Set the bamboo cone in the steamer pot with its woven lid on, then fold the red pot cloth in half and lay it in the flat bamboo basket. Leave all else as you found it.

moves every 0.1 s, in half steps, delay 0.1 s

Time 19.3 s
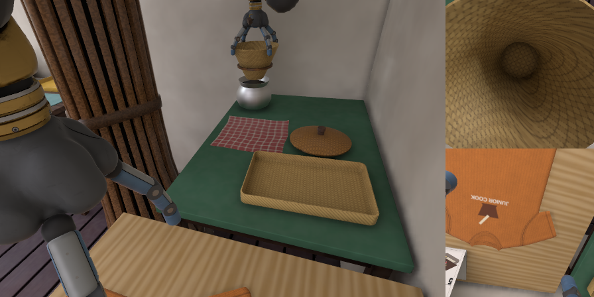C533 R458569296500600500579500561195t500390679i646500657m500609679r354500657e360470318 L536574583500600500410500457195t500623669i625500668m500376668r376500669e545510481

L498544500e488514490
L498536500e490510492
L496528501
L496522501
L496518501
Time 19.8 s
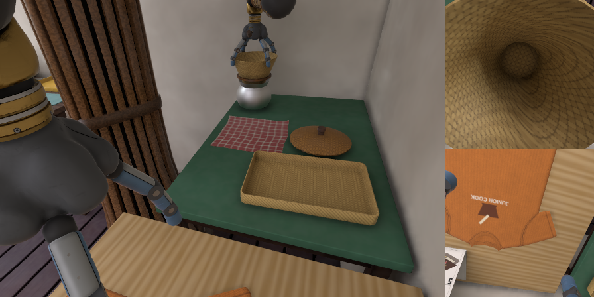C533 R458569296500600500579500561195t500390679i646500657m500609679r354500657e360470318 L536585583500600500410500456195t500623669i625500668m500376668r376500669e542513480

L498512500
hold
hold
hold
L498500500
L498504500t500496502i490499505m501506503r506499503
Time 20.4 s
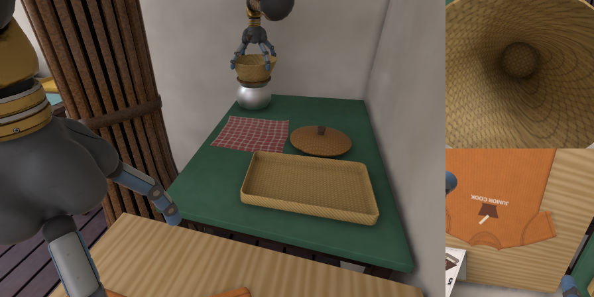C533 R458569296500600500579500561195t500390679i646500657m500609679r354500657e360470318 L536588583500600500410500456195t500623669i625500668m500376668r376500669e541514480

Lt500499501i497500502m500502501r502500501
Lt500501500i501500500m500499500r499500500
Lt500501498i501500499m500499499r499500499
Lt500502498i501500499m500499499r498500499
Lt500502498i502500499m500498499r498500499
Lt500507495i507500497m500493497r493500497
Lt500510492i510500495m500489495r489500494
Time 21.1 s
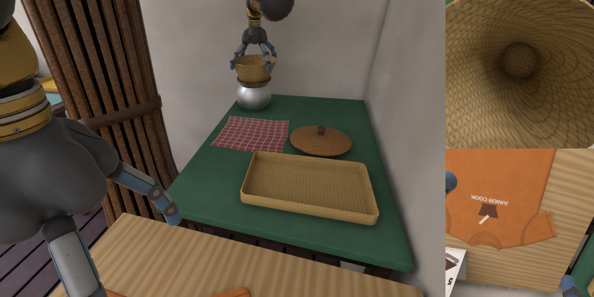C533 R458569296500600500579500561195t500390679i646500657m500609679r354500657e360470318 L536588583500600500410500456195t500627666i631500665m500371666r371500666e541514480

Li507500496m500492496r491500495
Lt500505496
hold
Lt500501499m500499499
L498496500i502500499
L498484500
L496470501
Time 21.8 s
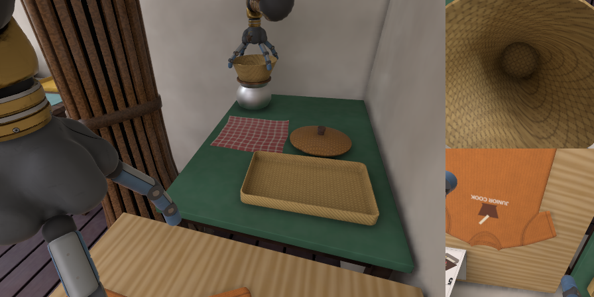C533 R458569296500600500579500561195t500390679i646500657m500609679r354500657e360470318 L536588583500600500410500456195t500636659i637500662m500363662r362500662e542514480

L496446501e516480497
L500426498e521472494
L509424480e517472479
L516436465e512472463
L516454465
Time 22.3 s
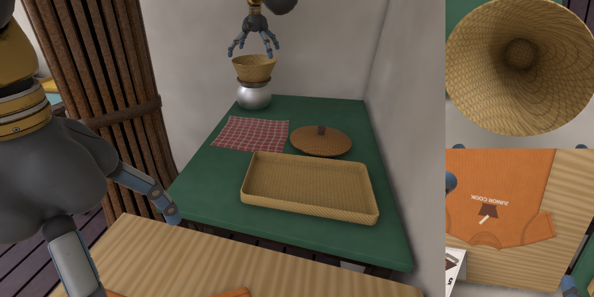C533 R458569296500600500579500561195t500390679i646500657m500609679r354500657e360470318 L537573581500600500410500456195t500636659i638500661m500363662r362500662e545509478

L510474474
L504488489
hold
hold
hold
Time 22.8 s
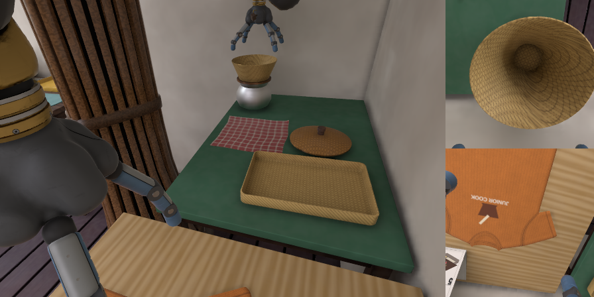C533 R458569296500600500579500561195t500390679i646500657m500609679r354500657e360470318 L540566575500600500410500456195t500636659i638500661m500363662r362500662e546506473

hold
L498498498
Lt500499501m500500501
Lt500493507i502500499m500507505r497500499
Lt500482515i505500498m500517512r499500500
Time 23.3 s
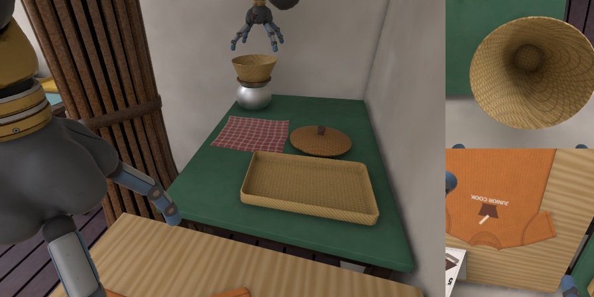C533 R458569296500600500579500561195t500390679i646500657m500609679r354500657e360470318 L540566575500600500410500456195t500636659i638500661m500363662r362500662e546506473

Lt500478517i506500497m500524515r497500500
Lt500479513i502500500m500521512r494500497
Li502500499
Lt500496503
hold
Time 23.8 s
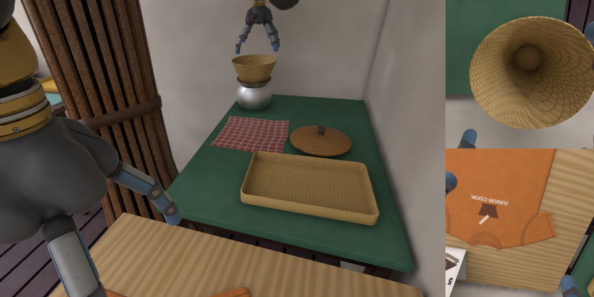C533 R458569296500600500579500561195t500390679i646500657m500609679r354500657e360470318 L540566575500600500410500456195t500608679i645500658m500389678r354500658e546506473

Lt500501500
Rt500506500m500495500 L501500496t500495499m500506500
Rt500511500m500489500 L507500485t500489499m500512500
Rt500512500m500489500 L518502462t500489500m500512500
Rt500509500m500489500 L530506438t500491500m500511500e484484430
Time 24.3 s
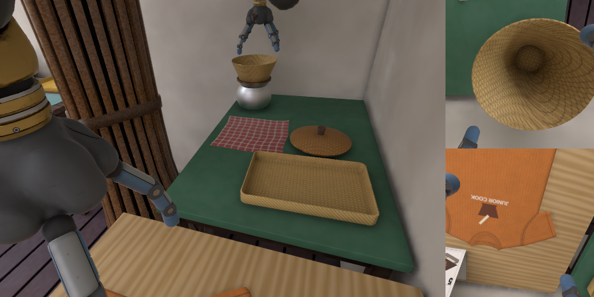C533 R458569296500600500579500561183t500399679i646500657m500601679r354500657e360470318 L542566573500600500410500456183t500601679i646500658m500399679r354500658e545505468

Rt500506500m500489500 L541506420t500493500m500511500e479478414
Rt500505500m500489500 L547506411t500494500m500512500e472476409
Rt500505500m500489500 L547508407t500495500m500511500e466476410
Rt500507500m500489500 L549508406t500494500m500512500e465474413
Rt500507500m500489500 L547512409t500493500m500512500e464474421
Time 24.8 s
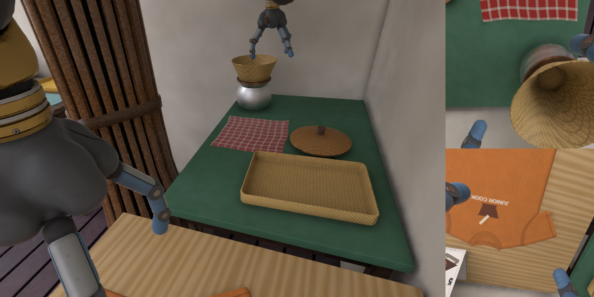C533 R458569296500600500579500561156t500409679i646500657m500585679r354500657e360470318 L555569549500600501410500456155t500591679i646500658m500415679r354500658e537499445

Rt500508500m500489500 L547518411t500492500m500512500e461476428
Rt500508500m500489500 L548524413t500492500m500512500e461478436
Rt500508500m500489500 L545528417t500492500m500512500e462482444
Rt500508500m500488500 L542532424t500492500m500512500e464486454
Rt500508500m500488500 L538536428t500491500m500512500e467490461
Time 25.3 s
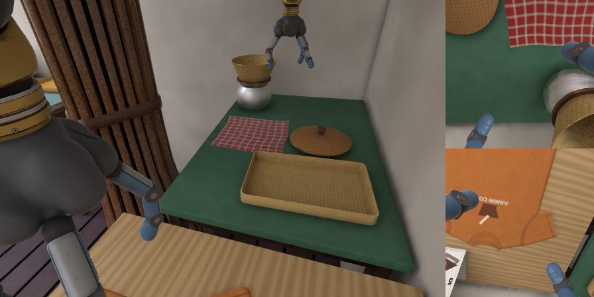C533 R458569296500600500579500561127t500422679i646500657m500569679r354500657e360470318 L568575525500600501410500456125t500578679i646500658m500433679r354500658e528494429

Rt500508500m500488500 L537540431t500492500m500512500e470494469
Rt500510500m500487500 L535544435t500490500m500512500e471500475
Rt500511500m500487500 L534548437t500488500m500512500e474502478
Rt500512500m500487500 L532550438t500488500m500512500e477502482
Rt500512500m500487500 L534550437t500488500m500512500e479504485
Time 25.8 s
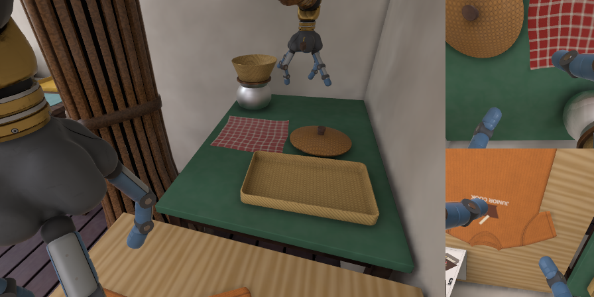C533 R458569296500600500579500561094t500437679i646500657m500550679r354500657e359470318 L578588506499600500410500456092t500563679i646500658m500451679r354500658e521494423

Rt500513500m500488500 L534550437t500487500m500513500e482506491
Rt500513499m500494499 L532550440t500487500m500511500e487506494
Rt500513499m500495499 L532550438t500487500m500506500e489508496
Rt500513500 L532550440t500487500m500504500e490510500
Rt500502499i500500501m500494498r500500501 L533548442e494510503
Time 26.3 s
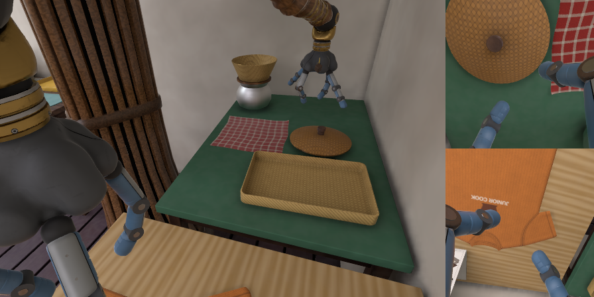C533 R458569296500600500579500561061t500457679i646500657m500537679r354500657e359470318 L588603488499600500410499456057t500543679i646500658m500466679r354500658e518496422

Rt500510496i497500503m500480492r503500503 L526540451t500497499i499500501m500506498r501500501e497508505
Rt500503500i500500501m500500501r500500501 L517528467t500498500i500500499m500501500r500499500
Rt500510497i497500502m500491496r503500502 L509514482t500498499i500500499m500502499r500499500
Rt500496502i502500499m500510504r498500499 Lt500494498i498500502m500505498r502500501
Rt500500501m500502501 Lt500499500i501500499m500499500r499500499
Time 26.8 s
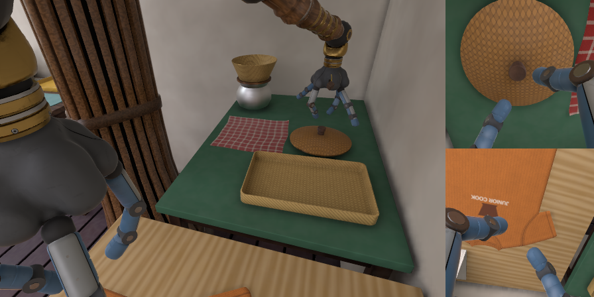C533 R458569296500600500579500561040t500467676i644500659m500527675r356500659e359470318 L594611478499600500410500456046t500535679i645500658m500469678r355499658e517498423

Rt500497503m500509504 Lt500499501m500497501
Rt500500501m500505502 Lt500500501r497500497
Li505500496r496500497
Li505500496
R499496504 L501500504
